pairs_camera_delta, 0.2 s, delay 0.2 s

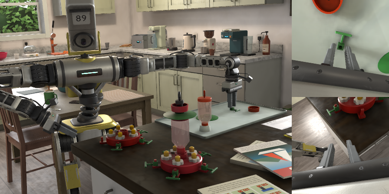R -293 147 1470, 84 49 25, 17 21 -96, 31. L 426 37 1792, 5 97 22, -70 19 -69, 25. Base. Camera 486, -5 -97 -22

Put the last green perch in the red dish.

R: position x=+0 y=+0 z=+0 | L: position x=+0 y=+12 z=+2 rotation rx=+0.0 ry=+0.2 rz=+0.1
